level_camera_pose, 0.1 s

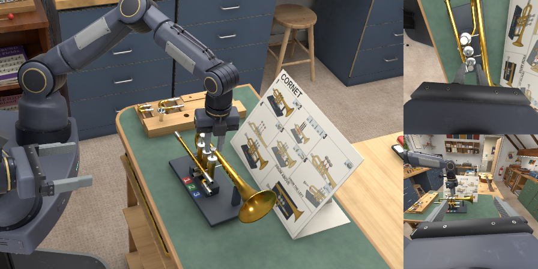R -197 732 735, 90 15 42, 44 -13 -89, 110. L 98 938 1034, 0 100 0, 98 0 19, 23. Base. Camera 1130, 5 65 75, 100 -7 0
R451683434590515542544487411110 L525735508500600500598500519023 B500500500

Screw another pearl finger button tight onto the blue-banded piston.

L525735508500600500599500483007
